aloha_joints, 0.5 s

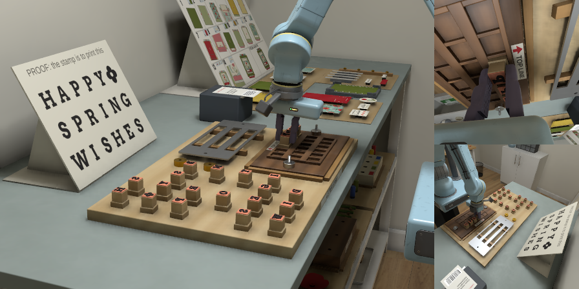R joints 8 29 6 127 -24 25 98, 472 -34 884, 7 -6 -100, 100 0 7, 19. Torso joints 507. Camera 135 1245 1287, 34 -89 -31, -93 -36 2
[0.141, 0.510, 0.108, 2.208, -0.425, 0.432, 1.708, 0.27, 0.507]

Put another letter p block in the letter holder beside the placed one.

[0.243, 0.544, 0.199, 2.166, -0.378, 0.513, 1.596, 0.48, 0.507]
